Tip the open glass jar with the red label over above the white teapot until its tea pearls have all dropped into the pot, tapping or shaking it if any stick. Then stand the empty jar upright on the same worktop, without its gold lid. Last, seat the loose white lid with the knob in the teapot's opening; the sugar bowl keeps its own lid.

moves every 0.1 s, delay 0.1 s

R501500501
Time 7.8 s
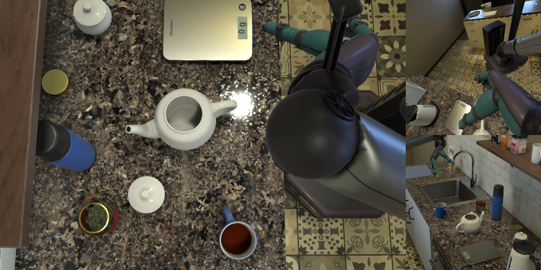C580 R534632314470567568595526516096t515488623i521606624m504606625r487607622l472604602e599622242

R497505499500497500500
R491514494501492500500
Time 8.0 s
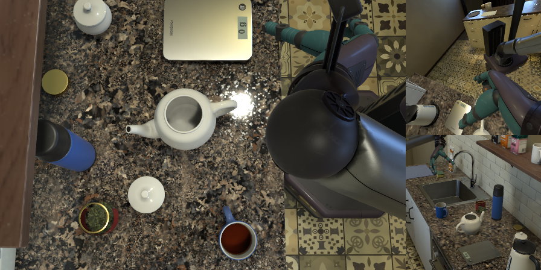C580 R534632314470567568595526516096t515488623i521606624m504606625r487607622l472604602e599622242

R483525488502485500500
R476534482504480501500
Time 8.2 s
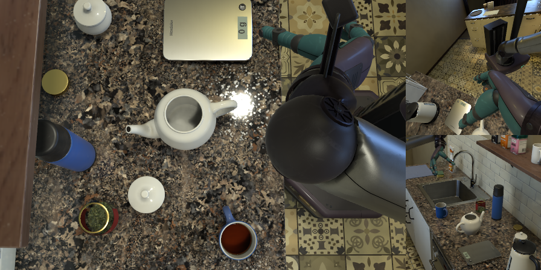C580 R532634313467567567594526520096t515488623i521606624m504606625r487607622l472604602e599622242

R472540478504477501500
R470544475504475501500
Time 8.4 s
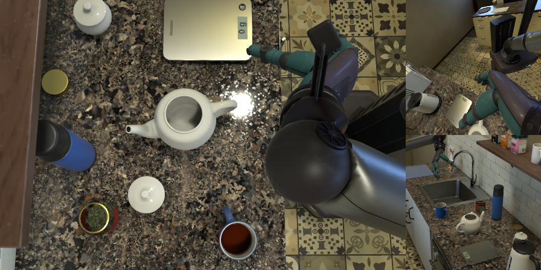C580 R528640310460565564591526531096t515488623i521606624m504606625r487607622l472604602e602624239

R469545475504474501500
R468547474504474501500
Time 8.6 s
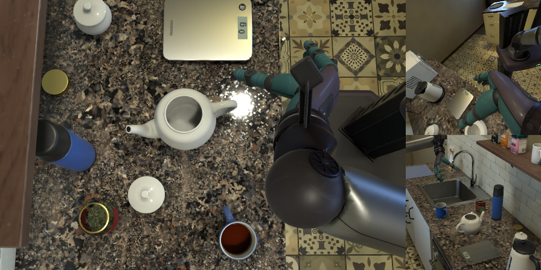C580 R522647305451564560586525544096t515488623i521606624m504606625r487607622l472604602e605626236

R467547474504474501500
R467547474504474501500
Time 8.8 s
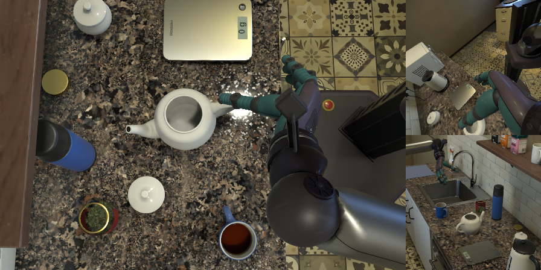C580 R517654301443562554579524556096t515488623i521606624m504606625r487607622l472604602e608629233

R466547474504474500500
R467547474504474500500
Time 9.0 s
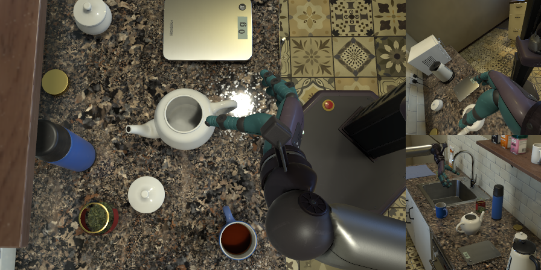C580 R511661296435561546570523567096t515488623i521606624m504606625r487607622l472604602e610632231

R467547475504474500500
R467547475504474501500
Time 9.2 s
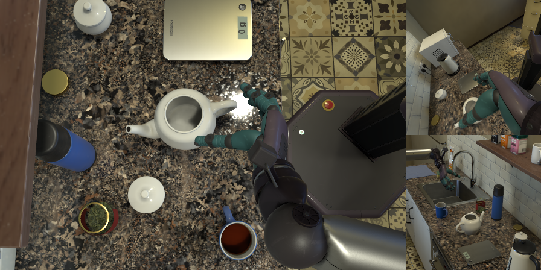C580 R506669292430560538560521577096t515488623i521606624m504606625r487607622l472604602e612634229

R467546476504474501500
R467545476504474501500
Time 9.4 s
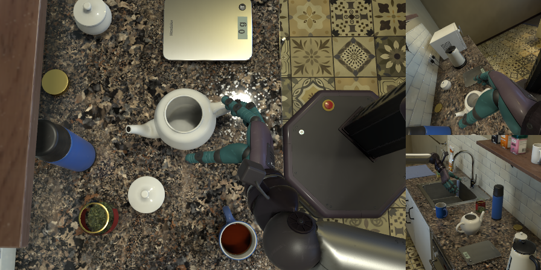C580 R500676287424558530548520585096t515488623i521606624m504606625r487607622l472604602e612637228

R467544478504474501500
R467543479504474501500
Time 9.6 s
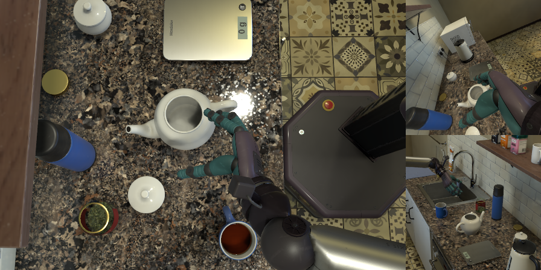C580 R495683283421558520536518592096t515488623i521606624m504606625r487607622l472604602e612639226

R467542480504474501500
R468541481504474501500
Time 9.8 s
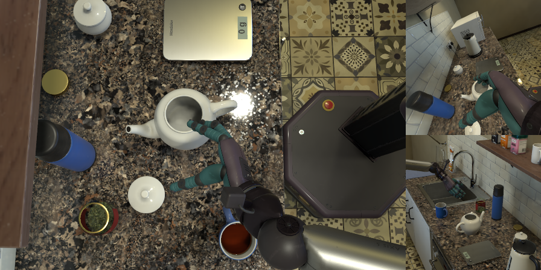C580 R489690279418557510522516596096t515488623i521606624m504606625r487607622l472604602e611642226

R468540483504474501500
R469539484504474500500
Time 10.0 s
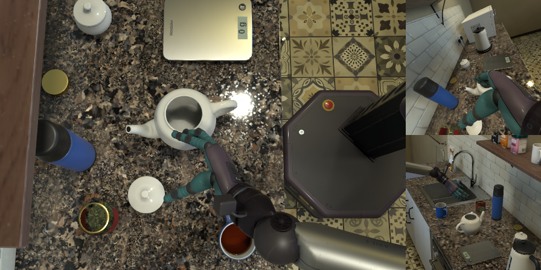C580 R484697275417556500509513599096t515488623i521606624m504606625r487607622l472604602e609644225

R470538485504473500500
R470537486504473500500
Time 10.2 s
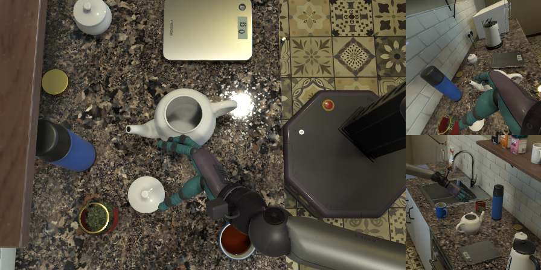C580 R479703272418556489495511599096t515488623i521606624m504606625r487607622l472604602e606645226

R470535488504474501500
R470534489504474501500
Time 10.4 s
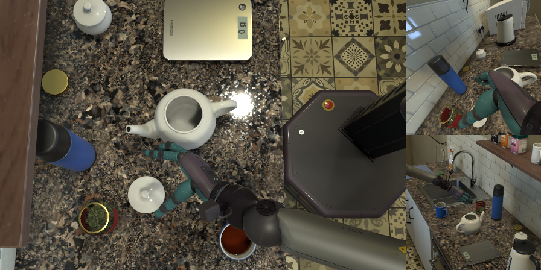C580 R475709269420557479480509598096t515488623i521606624m504606625r487607622l472604602e601645227

R471533490504474501500
R471532490504474501500
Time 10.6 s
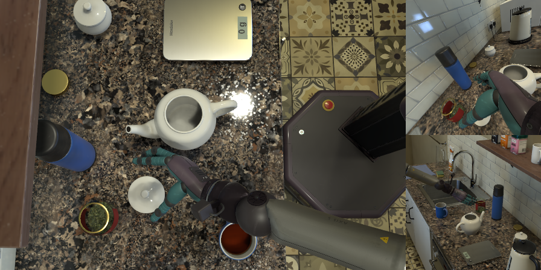C580 R470715266424557469467506594096t515488623i521606624m504606625r487607622l472604602e595645230

R473529492504475501500e455501528
R475526493504477501500
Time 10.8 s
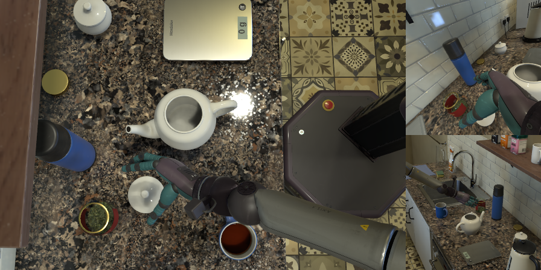C580 R466720264429557460454504589096t515488623i521606624m504606625r487607622l472604602e588645233

R479521495503480501500
R484516496502484500500
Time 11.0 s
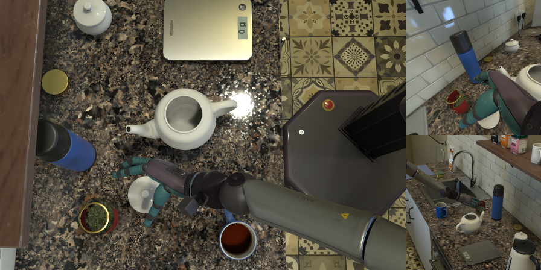C580 R462725262434558453443501582096t515488623i521606624m504606625r487607622l472604602e582645238

R489510499501489500500
R494505500501494500500
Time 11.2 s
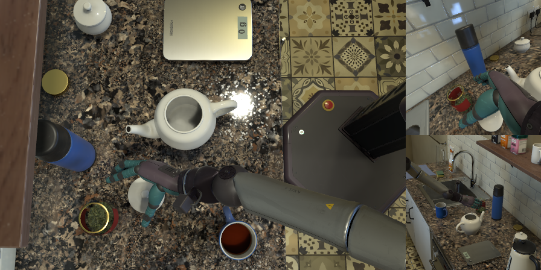C580 R459727261438559448436500577096t515488623i521606624m504606625r487607622l472604602e576646241

hold
hold
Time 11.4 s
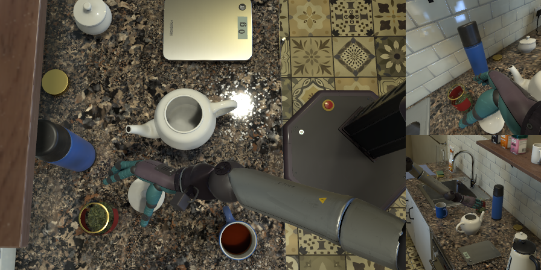C580 R458728261440559446433500575096t515488623i521606624m504606625r487607622l472604602e574646244

hold
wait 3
R501498502
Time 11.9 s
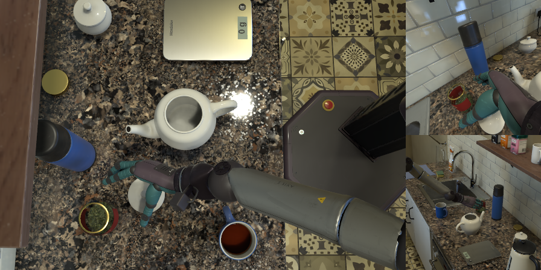C580 R458728261440559446433500574096t515488623i521606624m504606625r487607622l472604602e573646244

hold
hold
hold
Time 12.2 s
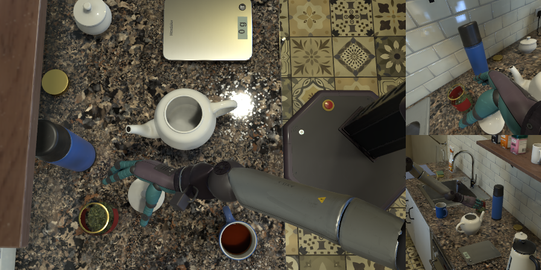C580 R458728261440559446433500574096t515488623i521606624m504606625r487607622l472604602e573646244

R499501500
R491506497
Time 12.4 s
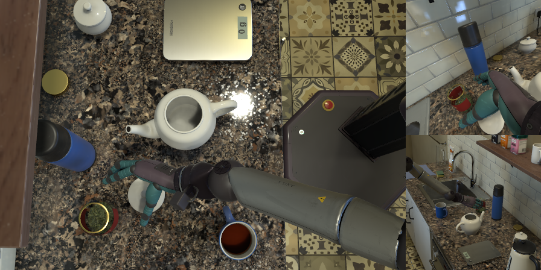C580 R458728261440559446433500574096t515488623i521606624m504606625r487607622l472604602e573645244

R481513493
R471520489
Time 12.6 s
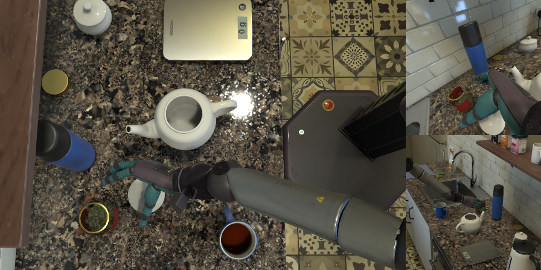C580 R457729261440559446433500574096t515488623i521606624m504606625r487607622l472604602e573646244

R466524486
R468523486
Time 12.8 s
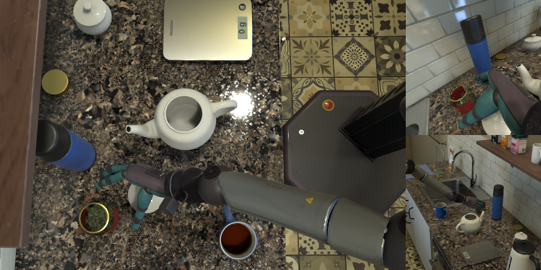C580 R452732259440559446433500574096t515488623i521606624m504606625r487607622l472604602e570650245

R473520487
R480515489
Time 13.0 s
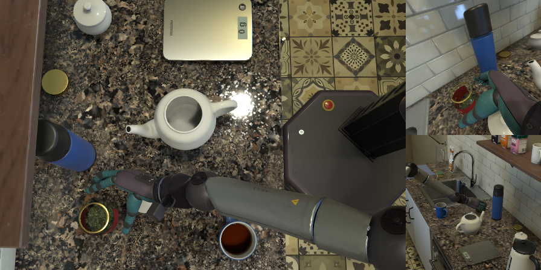C580 R447736256440559446433500574096t515488623i521606624m504606625r487607622l472604602e567655246

R486511491
R492507494
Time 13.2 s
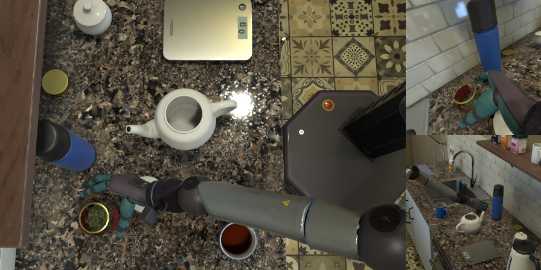C580 R443739254440559446433500574096t515488623i521606624m504606625r487607622l472604602e565660247

hold
hold
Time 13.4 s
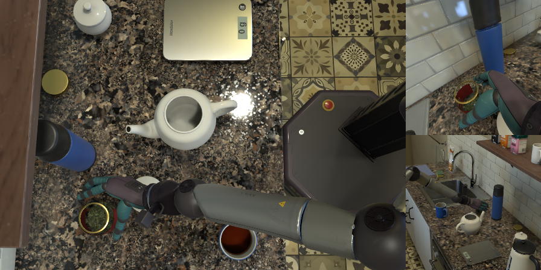C580 R442740253440559446433500574096t515488623i521606624m504606625r487607622l472604602e564662247

hold
hold
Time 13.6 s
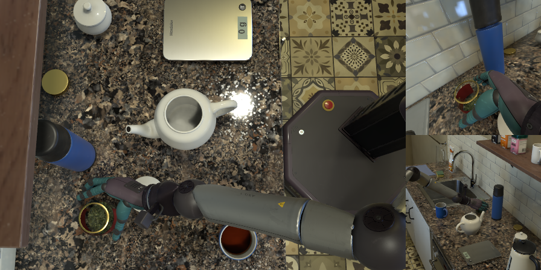C580 R442740253440559446433500574096t515488623i521606624m504606625r487607622l472604602e564663247

hold
hold
R501499500
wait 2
Rt502512502m500487501
Rt503520503i501488503m500483501
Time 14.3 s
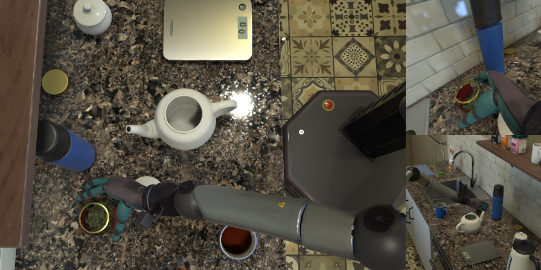C580 R442740253440559446433500574096t515488623i521606624m504606625r487607622l472604602e565663247

Rt505535503i502483504m499485501
Rt504533500i503483503m498490502
